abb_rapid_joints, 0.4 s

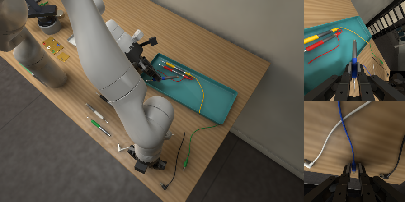R joints -37 49 8 88 9 41 -87, 428 -732 28, -11 -18 -98, 85 -52 0, 18. L joints 85 73 47 54 -27 19 -78, 501 -424 94, 63 -46 -62, 3 -79 61, 11. Camera 456 -775 654, 3 40 -92, 99 -12 -2
T_ROB_R: MoveAbsJ [-36.6,49.1,7.6,88.4,9.2,41.0,-86.7], vmax, fine, tool0;
T_ROB_R: g_MoveTo 17.6;
T_ROB_L: MoveAbsJ [84.9,73.0,47.2,54.5,-26.7,19.0,-78.3], vmax, fine, tool0;
T_ROB_L: g_MoveTo 10.8;

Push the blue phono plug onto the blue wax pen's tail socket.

T_ROB_R: MoveAbsJ [-36.3,48.2,7.8,88.1,8.9,42.4,-87.0], vmax, fine, tool0;
T_ROB_R: g_MoveTo 0.0;
T_ROB_L: g_MoveTo 0.0;
